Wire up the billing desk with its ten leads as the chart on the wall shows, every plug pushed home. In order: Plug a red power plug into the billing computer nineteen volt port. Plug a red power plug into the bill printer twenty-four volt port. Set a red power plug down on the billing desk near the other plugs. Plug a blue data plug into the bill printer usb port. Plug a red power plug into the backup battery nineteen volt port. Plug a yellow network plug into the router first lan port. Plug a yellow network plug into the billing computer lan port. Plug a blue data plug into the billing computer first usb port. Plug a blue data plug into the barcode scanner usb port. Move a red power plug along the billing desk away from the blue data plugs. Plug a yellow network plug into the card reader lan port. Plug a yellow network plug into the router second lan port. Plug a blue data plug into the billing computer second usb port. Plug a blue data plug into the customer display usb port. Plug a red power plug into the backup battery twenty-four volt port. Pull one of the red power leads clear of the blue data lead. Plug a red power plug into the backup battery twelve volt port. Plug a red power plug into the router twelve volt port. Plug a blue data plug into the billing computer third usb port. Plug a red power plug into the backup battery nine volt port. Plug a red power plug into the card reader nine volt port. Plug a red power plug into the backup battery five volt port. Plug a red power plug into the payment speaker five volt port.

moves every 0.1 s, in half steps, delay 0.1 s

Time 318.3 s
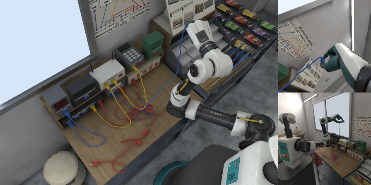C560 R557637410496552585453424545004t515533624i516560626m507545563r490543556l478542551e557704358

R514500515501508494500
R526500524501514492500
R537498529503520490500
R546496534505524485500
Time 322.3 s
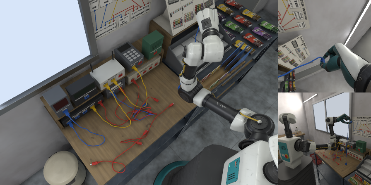C560 R580638429544544578455436562004t515533624i516560625m507545563r490543556l478542551e574707379

hold
hold
hold
hold
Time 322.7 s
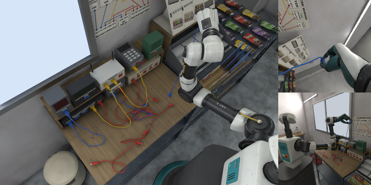C560 R580638429544544578455436562004t515533624i516560625m507545563r490543556l478542551e574707379

hold
hold
hold
hold
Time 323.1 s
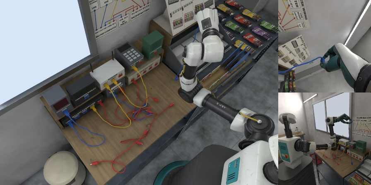C560 R580638429544544578455436562004t515533624i516560625m507545563r490543556l478542551e574707379

hold
hold
hold
hold
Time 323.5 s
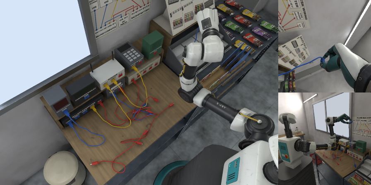C560 R580638429544544578455436562004t515533624i516560625m507545563r490543556l478542551e574707379

hold
hold
hold
hold
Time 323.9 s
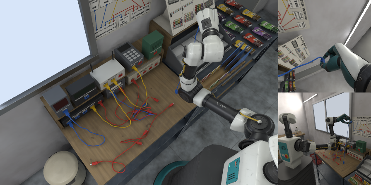C560 R580638429544544578455436562004t515533624i516560625m507545563r490543556l478542551e574707379

hold
hold
hold
hold
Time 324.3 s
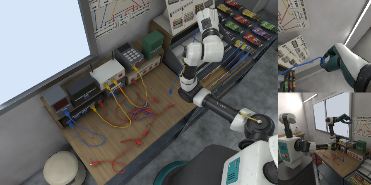C560 R580638429544544578455436562004t515533624i516560625m507545563r490543556l478542551e574707379

R498488484
R493480471
R485470453
R482464443
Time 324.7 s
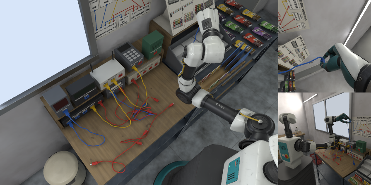C560 R578635425543544578455436562004t515533624i516560625m507545563r490543556l478542551e568704374

R479460432
R476460422
R474468416
R472476418
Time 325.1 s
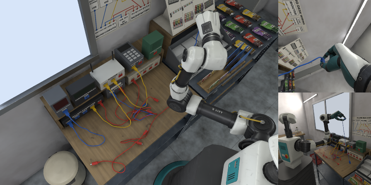C560 R573628410543544579455435561004t515533624i516560625m507545563r490543556l478542551e554696356

R475484428t501516495i503484495
R478486436t501519494i503482494
R483490447t501521492i503479492
R486492457t501514496i502486496
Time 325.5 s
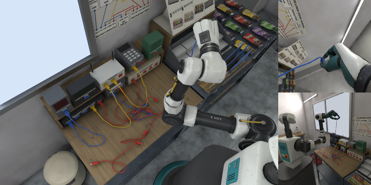C560 R568626397543544579455435561004t515534624i515560626m507545563r490543556l478542551e548693340

R491494475t501513496i502487496
hold
hold
R502498498
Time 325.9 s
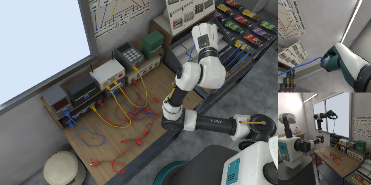C560 R567625394544544578455435561004t514534624i515560626m507545563r490543556l478542551e547693337

hold
hold
hold
hold
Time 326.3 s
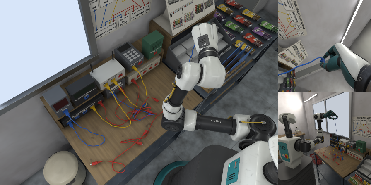C560 R567625394544544578455435562004t514534624i515560626m507545563r490543556l478542551e547693337

hold
hold
hold
hold
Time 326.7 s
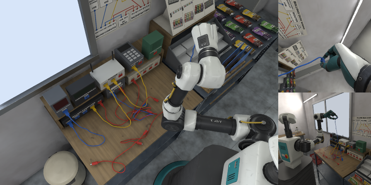C560 R567625394544544578455436562004t514534624i515560626m507545563r490543556l478542551e547693337

B501502504
B506510517
B513522534
B518532550
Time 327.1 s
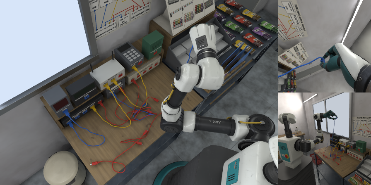C560 R560626390539545580452435559004t514534624i515560626m507545563r490543556l478542551e540693329

B521538559
B521538559
B519533552
B513524538
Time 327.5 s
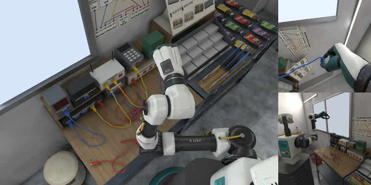C560 R524625363526544586442436550004t514534624i515560626m507545563r490543556l478542551e519693304

Rt502513496 B506511519
hold
hold
hold
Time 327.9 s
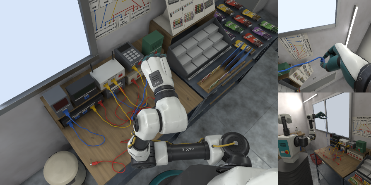C560 R522625360523544587441435548004t515534624i515560626m507545563r490543556l478542551e515693300

hold
hold
hold
hold
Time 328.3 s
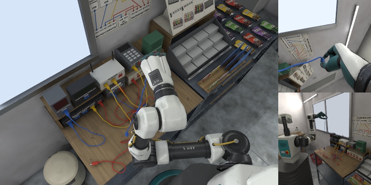C560 R520625359523544587441436548004t515534624i515560626m507545563r490543556l478542551e516693299

hold
hold
hold
hold
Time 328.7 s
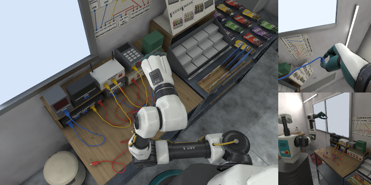C560 R521625360523544587441435548004t515534624i515560626m507545563r490543556l478542551e516693300

hold
hold
hold
hold
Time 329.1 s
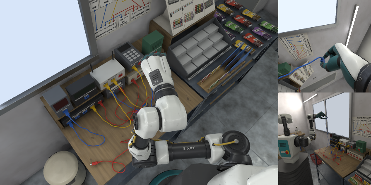C560 R521625360523544587441436548004t515534624i515560626m507545563r490543556l478542551e516693299

hold
R498514502500500496500
R491532509497500490500
R483554512494498484500t503513496
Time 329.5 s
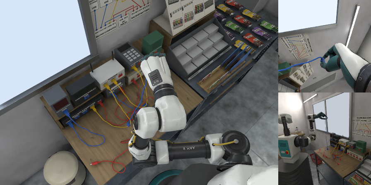C560 R520628361524544587439437549004t515534624i515560626m507545563r490543556l478542551e516694300

R477570512492494481500
R471588509491490475500
R467596507489486473500t502514496i503485495
R462602502487482473500t501513496i502486495
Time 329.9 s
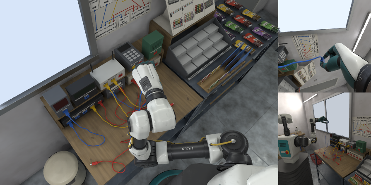C560 R514646364526545585426452548004t516534624i516560626m507545563r490543556l478542551e520710302

R459602496485480473500t502515495i503483494
R454600486484476476500t501514496i502486495
R454594478482472478500t501514495i502485495
R451590473480470480500t502517494i503483493
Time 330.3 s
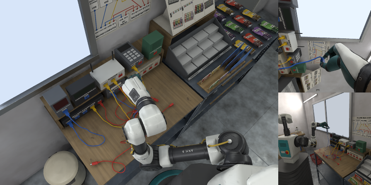C560 R505665363522549585414469540004t516533624i516560626m507545563r490543556l478542551e524720301

R451584471480470482500t501515495i502485495
R451584471482470482500t501517494i503483493
R451584471482470480500t501520493i503480492
R453582472482470480500t502522492i504478491
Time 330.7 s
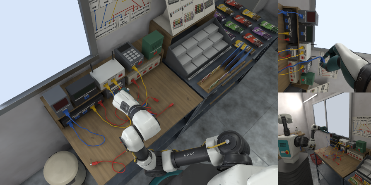C560 R493686356511558581403488522004t516534624i516560626m507545563r490543556l478542551e531730296

R451584473484468479500t503525490i505476490
R451586471486468481500t503527489i505473488
R451586471486468481500
R449586471488466483500
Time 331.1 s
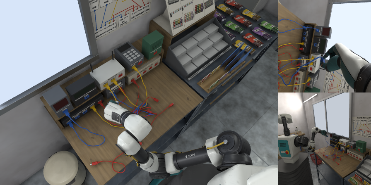C560 R482705351502565576400504500004t516534624i516560626m507545563r490543556l478542551e536737296

R449588471490466483500
R449592469492464485500
R449590469493466489500
R447592469493466491500
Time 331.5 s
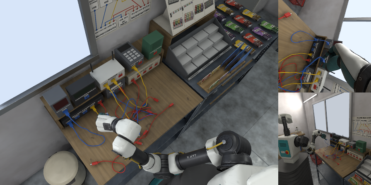C560 R471724345492570571404515475003t516534624i516560626m507545563r490543556l478542551e542743296

R447592469493466493500
R447592471496468496500
R447592477496468498500
R445590493498470500500
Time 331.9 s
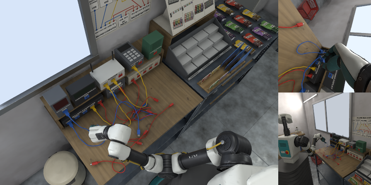C560 R461741339482573566412518456004t516534624i516560626m507545563r490543556l478542551e547746298

R441588512498472504500
R441578536499476508500
R443570554499480512500
R448558561497486514500
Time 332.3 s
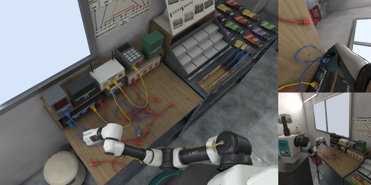C560 R447761345467573560422514440004t516534624i516560626m507545563r490543556l478542551e550749309

R454546559495490515500
R459528552495494515500
R465514548495496515500
R473504535495498513500
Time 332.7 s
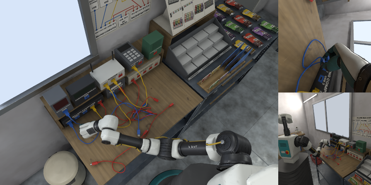C560 R437770355458572556424505436004t516534624i516559626m507545563r490543556l478542551e548746320

R484496524497500510500
R491496513499500506500t503524491i504476490
R495494507498500504500t502516494i502484494
R496496502t501513496i502487496
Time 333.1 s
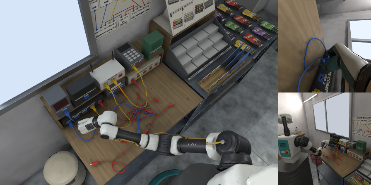C560 R435770359455571554424500435004t516534624i515560626m507545563r490543556l478542551e547744323

R500496500
hold
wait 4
R500494500
hold
